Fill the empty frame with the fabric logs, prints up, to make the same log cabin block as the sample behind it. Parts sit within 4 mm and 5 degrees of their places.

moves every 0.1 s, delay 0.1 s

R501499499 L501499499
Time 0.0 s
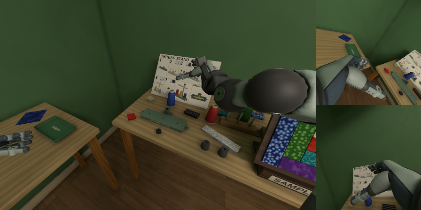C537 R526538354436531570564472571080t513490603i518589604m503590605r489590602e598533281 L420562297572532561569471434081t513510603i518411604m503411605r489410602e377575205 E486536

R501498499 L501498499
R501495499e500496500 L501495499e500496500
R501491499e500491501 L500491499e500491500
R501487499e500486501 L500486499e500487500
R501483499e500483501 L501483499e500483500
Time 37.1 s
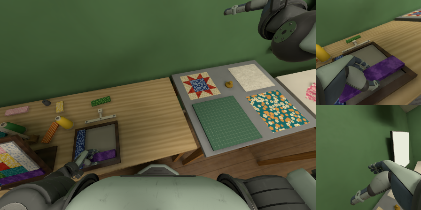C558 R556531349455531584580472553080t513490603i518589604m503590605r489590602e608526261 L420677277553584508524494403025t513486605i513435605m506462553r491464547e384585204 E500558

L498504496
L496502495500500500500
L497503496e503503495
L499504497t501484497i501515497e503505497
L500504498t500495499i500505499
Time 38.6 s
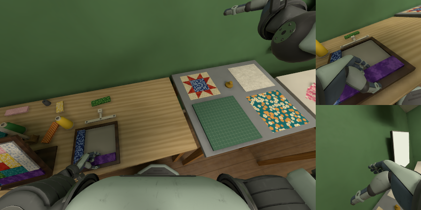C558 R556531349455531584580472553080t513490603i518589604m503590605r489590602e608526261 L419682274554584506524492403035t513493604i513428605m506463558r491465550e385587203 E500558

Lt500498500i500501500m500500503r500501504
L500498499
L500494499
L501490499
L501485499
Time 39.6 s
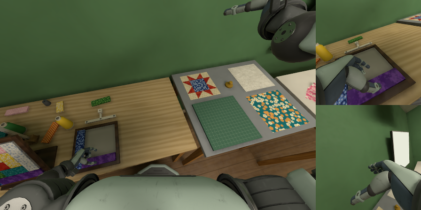C558 R556531349455531584580472553080t513490603i518589604m503590605r489590602e608526261 L418669280558581510528492404033t513492604i513429605m506464562r491467556e384580203 E500558

L493475525506492485500
L493474525507491485500
L494471528507491488500
L494468532505490492500
L494466534503489496500
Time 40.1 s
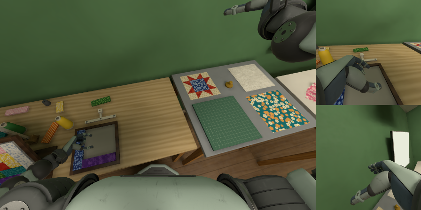C558 R556531349455531584580472553080t513490603i518589604m503590605r489590602e608526261 L414654296574561529540494409033t513492604i513429605m506464562r491467556e384582202 E500558

L494464534502489499500
L495464534502489501500
L495464534502489501500
L494464534502489501500
L494464534502489501500
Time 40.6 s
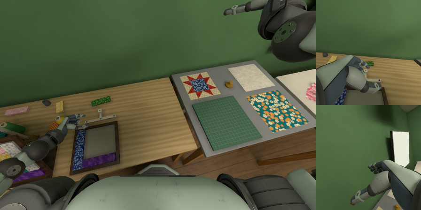C558 R556531349455531584580472553080t513490603i518589604m503590605r489590602e608526261 L411635315568557546558497419033t513492604i513429605m506464562r491467556e382582207 E500558

L494466533503489499500
L494465534505490497500
L494465534505491496500
L495466532505492497500
L496472526504494498500
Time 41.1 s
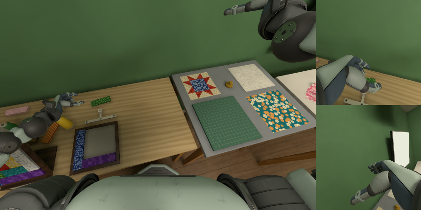C558 R556531349455531584580472553080t513490603i518589604m503590605r489590602e608526261 L407616335559552562573499431033t513492604i513429605m506464562r491467556e377580221 E500558

L497480518503496498500
L498489509502498499500
hold
hold
hold
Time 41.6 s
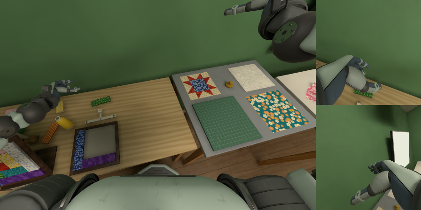C558 R556531348455531584580472554080t513490603i518589604m503590605r489590602e608526261 L405606344557547568577500436033t513492604i513429605m506464562r491467556e375578228 E500558

L501499499
hold
B500501500
B498505501
B496510502
B495515503
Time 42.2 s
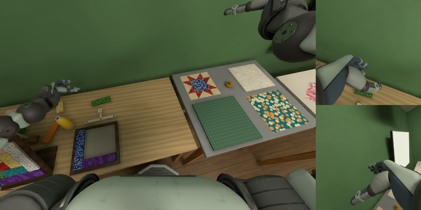C558 R556531348455531584580472554080t513490603i518589604m503590605r489590602e608526260 L404606344556547568577500436033t513492604i513429605m506464562r491467556e374578228 E500558

B493519504
B491524505
B489529506
B488534507
B486538508
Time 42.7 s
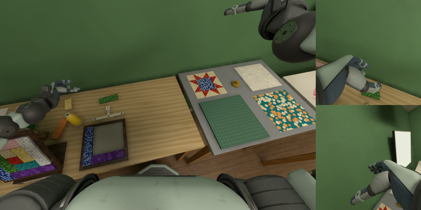C558 R556531348455531584580472554080t513490603i518589604m503590605r489590602e608526260 L405606344556547568577500436033t513492604i513429605m506464562r491467556e375578228 E500558

B485542508
B484545509
B482549510
B480552511
B479555511
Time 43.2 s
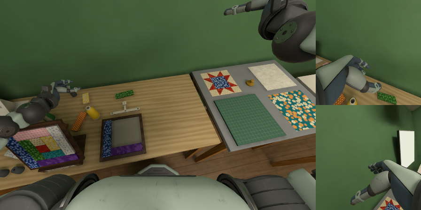C558 R556531348455531584580472554080t513490603i518589604m503590605r489590602e608526260 L405606344556547568577500436033t513492604i513429605m506464562r491467556e375578228 E500558

B479557512
B478560512
B477562513
B476564513
B476565513
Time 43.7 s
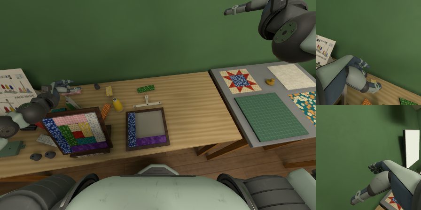C558 R556531348455531584580472554080t513490603i518589604m503590605r489590602e608526260 L405606344557547568577500436033t513492604i513429605m506464562r491467556e375578228 E500558

B476565513
B476566514
B475567514
B475565513
B475565513
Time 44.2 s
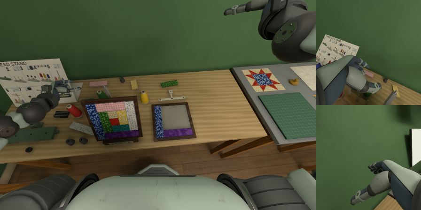C558 R556531348455531584580472554080t513490603i518589604m503590605r489590602e608526261 L405606344557547568577500436033t513492604i513429605m506464562r491467556e375578228 E500558

B476565513
B477563513
B477561513
B478558512
B479557512
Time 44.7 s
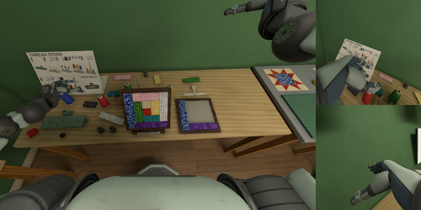C558 R556531348455531584580472553080t513490603i518589604m503590605r489590602e609526261 L405607344557547568577500436033t513492604i513429605m506464562r491467556e376578228 E500558

B481553511
B482550510
B483547509
B484544509
B485539508
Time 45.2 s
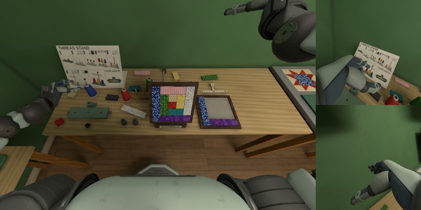C558 R556531349455531584580472553080t513490603i518589604m503590605r489590602e609526261 L405607344557547568577500436033t513492604i513429605m506464562r491467556e376578228 E500558

B487535507
B489531506
B491527506
B492522505
B493517504
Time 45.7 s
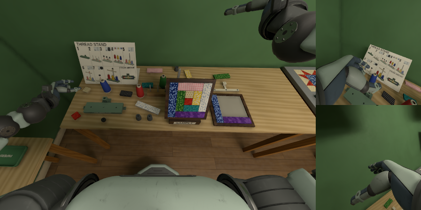C558 R556531349455531584580472553080t513490603i518589604m503590605r489590602e609526261 L405606344557547568577500436033t513492604i513429605m506464562r491467556e376578229 E500558

B495512502
B498507501
hold
hold
hold
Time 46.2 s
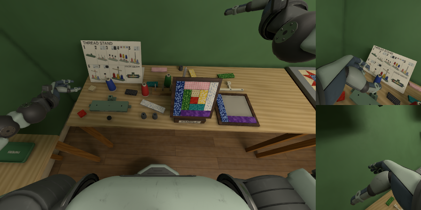C558 R556531349455531584580472553080t513490603i518589604m503590605r489590602e609526261 L405606344557547568577500436033t513492604i513429605m506464562r491467556e376578229 E500558

hold
hold
hold
hold
hold
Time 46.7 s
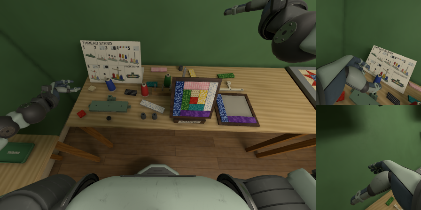C558 R556531348455531584580472554080t513490603i518589604m503590605r489590602e608525261 L405606344557547568577500436033t513492604i513429605m506464562r491467556e375578228 E500558

hold
Rm500498500
Ri498500500m500483498r500489501
Ri496500500m500460486r500467495
Ri496500500m501452466r501448473
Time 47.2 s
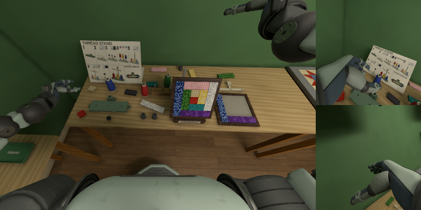C558 R556531348455531584580472554080t513490603i518589604m503588605r489590602e608526261 L405606344557547568577500436033t513492604i513429605m506464562r491467556e375578228 E500558

Ri497500500m502466461r502456458
Rm502486471r502478460
hold
hold
R495508500499499500500m500500499r500500497
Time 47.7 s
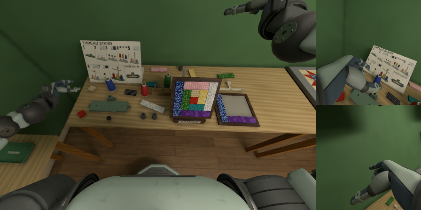C558 R556531348455531584580472553061t513489603i513589604m505537563r492533558e608526261 L405606344557547568577500436033t513492604i513429605m506464562r491467556e375578228 E500558

R487519501498499500500
R479530503496498499500
R474538505494496498500t500502500i500499500
R472541506492496498500t500505501i500496501e476489519
R472541505492496498500t500508501i500492501e473488520
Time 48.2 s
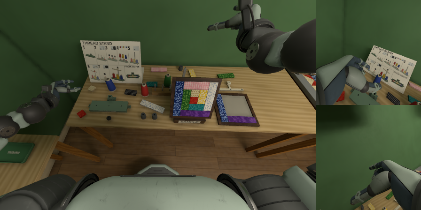C558 R547543350452537580577474558060t513490603i513588604m505537562r492533555e602523267 L405606344557547568577500436033t513492604i513429605m506464562r491467556e375578228 E500558

R472541505492495498500t500508501i500491501
R473541505491494498500t500507500
R473541505491494497500t500505500i500495500
R473541506491494497500i500496500
R472541506492493498500t500511500i500487500m500500498r500501499
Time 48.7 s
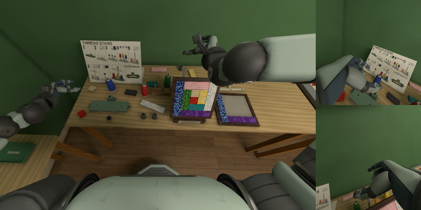C558 R531566354448551568570481569044t513501604i513578605m505537562r492533555e589520279 L405606344557547568577500436033t513492604i513429605m506464562r491467556e375578228 E500558

R472541505494492500500t500502500i500499500m499500500r500501500
R473541505496492501500m500500501
R474541505496492502500t500496500m500500501r500500501e489526527
R473541505495493501500e489528526
R473540506495493499500
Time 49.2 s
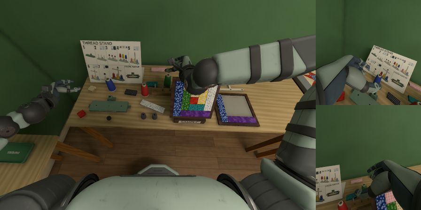C558 R515590357439559554560489580039t513504604i513575605m505537563r492534555e580530294 L405607344557547568577500436033t513492604i513429605m506464562r491467556e376578228 E500558

R472540506493493496500
R472540505491493493500
R473540505490494490500
R477540505490494488500
R483543504491495488500
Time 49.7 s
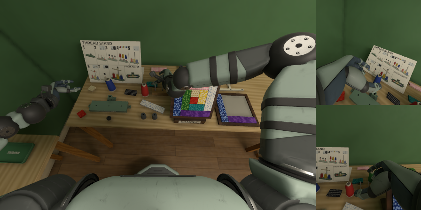C558 R499613360440572536549496587040t513503605i513575605m505537563r492534556e566541305 L405606344557547568577500436033t513492604i513429605m506464562r491467556e375578228 E500558

R488547502492495490500
R494549501495496494500
R499550500498498497500
R501550499
R501551498
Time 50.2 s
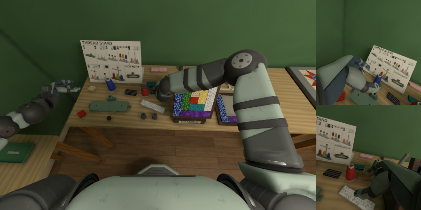C558 R493637361450584523541500591040t513503605i513575605m505537563r492534556e554555310 L405606344557547568577500436033t513492604i513429605m506464562r491467556e376578228 E500558

R501551498500500501500
R501550499
R501539499
R501527499
R501514499
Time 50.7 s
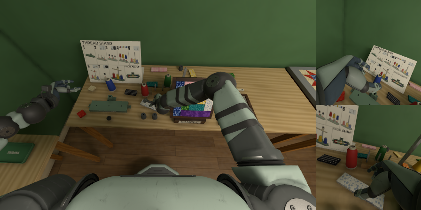C558 R493667361450584522541500591040t513503605i513575605m505537563r492534556e549574312 L405606344557547568577500436033t513492604i513429605m506464562r491467556e376578227 E500558

hold
hold
hold
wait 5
R502499498
hold
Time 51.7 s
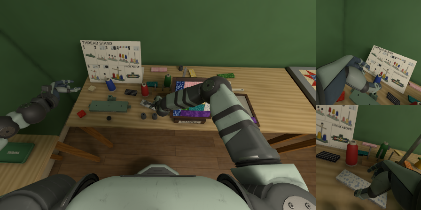C558 R493671361450584522541500591040t513503605i513575605m505537563r492534556e548577312 L405606344557547568577500436033t513492604i513429605m506464562r491467556e376578228 E500558

hold
R501499499
hold
R501501499
R501512501500501500500
R500523503
R500525503
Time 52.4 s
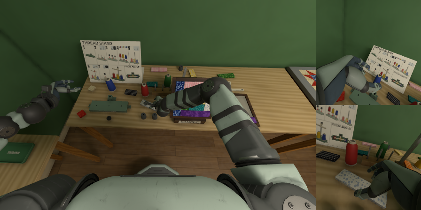C558 R494673362450584523541500591040t513503605i513575605m505537563r492534556e547579312 L405606344557547568577500436033t513492604i513429605m506464562r491467556e376578228 E500558

R500521501t500501500i500498500
R500515499t500505500i500494500
R500509499t500508500i500491500
Rt500511500i500489500
Rt500509500i500495500
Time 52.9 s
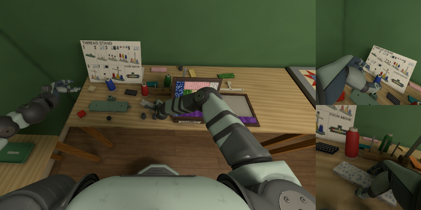C558 R493683362450584523542500591036t513506605i513571605m505537563r492534556e544588309 L405606344557547568577500436033t513492604i513429605m506464562r491467556e376578228 E500558

Rt500503500i500496500
Ri500495500
Rt501510499i501486498m500500497r500500498
Rt501519496i502480495
Rt501521496i502480495r500500497
Rt501524495i502478495m500500497
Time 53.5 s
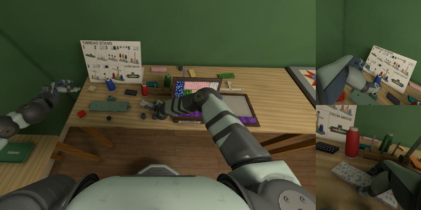C558 R493684362450584523542500591026t513512605i513563605m505537560r492534554e544588309 L405606344557547568577500436033t513492604i513429605m506464562r491467556e376578228 E500558

Rr500500498
R501495499t502523495m500500497r500500498
R501489499t502521496i503480495m500500497r500500498
R501483500t502518497i503482496r500500498
R501479499t501516497i502484496m500500498r500500498
R502468499t501515498i501485497m500500498r500500498
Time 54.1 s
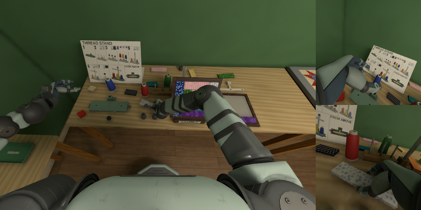C558 R493680362450584523541500591025t512512605i513563606m505537555r492534551e545585310 L405606344557547568577500436033t513492604i513429605m506464562r491467556e376578228 E500558

R501457499t501514498i501486497r500501498e513469505
R501449499m500501498
R501446499r500501499
R501444500t501516498r500501499
R501445499
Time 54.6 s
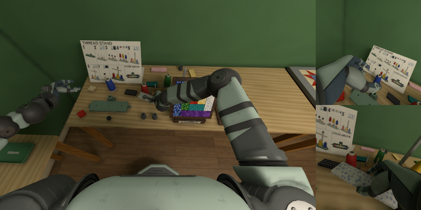C558 R493659362450584523542500591026t512512605i513563605m505537553r492535548e551567312 L405606344557547568577500436033t513492604i513429605m506464562r491467556e376578227 E500558

R500445499
R501444499
R501444499
R503445499
R507447498500501499500
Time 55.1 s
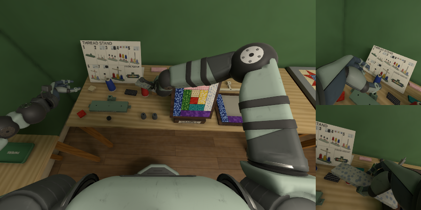C558 R493626363450584523542500591026t512512605i513563605m505538553r492536547e556546308 L405606344557547568577500436033t513492604i513429605m506464562r491467556e376578228 E500558

R515451496500503499500e514474486
R530465493500505500500
R545481492500507501500
R553492491500507500500
R555498490500506500500
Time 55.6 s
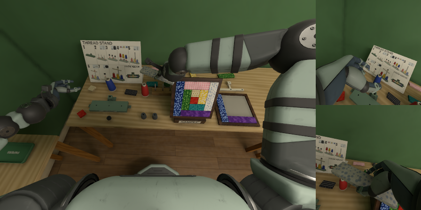C558 R506604361452584526548500587026t512512605i513563605m505538553r492536547e569533300 L405606344557547568577500436033t513492604i513429605m506464562r491467556e376578228 E500558

R555500489500506500500
R554501489500507500500
R553501490500507500500e540507482
R554501490500507500500e541510479
R555500490500507500500e540511475
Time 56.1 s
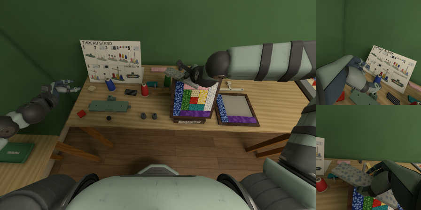C558 R535604356456584532559500581026t512512605i513563605m505538553r492536547e591533290 L405606344557547568577500436033t513492604i513429605m506464562r491467556e376578228 E500558

R555500490500507500500e538513472
R554501490500507499500e537516470
R553501490500506499500
R554500490500506500500
R554500490500506500500
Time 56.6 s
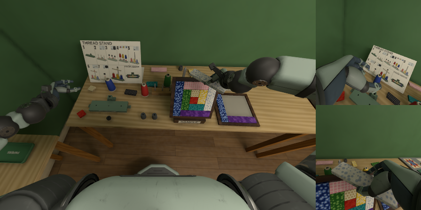C558 R564605351461584537569500573026t512512605i513563605m505538553r492536547e612541274 L405606344557547568577500436033t513492604i513429605m506464562r491467556e375578228 E500558

R554500490500506500500
R552500490501505500500
R543500492501504500500
R531500494500503499500t502516497i501485497
R515500497
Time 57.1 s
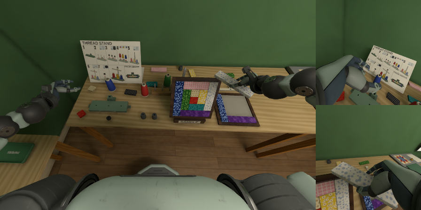C558 R592605346464583541575500566026t512512605i513563605m505538553r492536547e625558255 L405606344557547568577500436033t513492604i513429605m506464562r491467556e375578228 E500558

hold
R499499499
hold
hold
hold
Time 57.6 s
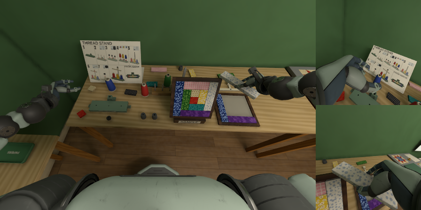C558 R596606346465584541576500565026t513512604i512563605m505538553r492536547e627560252 L405606344557547568577500436033t513492604i513429605m506464562r491467556e375578228 E500558

hold
hold
hold
B501500497
B506501489
B512502477
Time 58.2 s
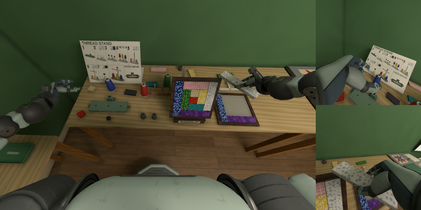C558 R596606346465584542576500565026t513512604i512563605m505538553r492536547e626560253 L405606344557547568577500436033t513492604i513429605m506464562r491467556e375578228 E500558

Rt500516498 B518503465
R500501502 B523504454
B528504444
R500500500 B532504436
B535505430
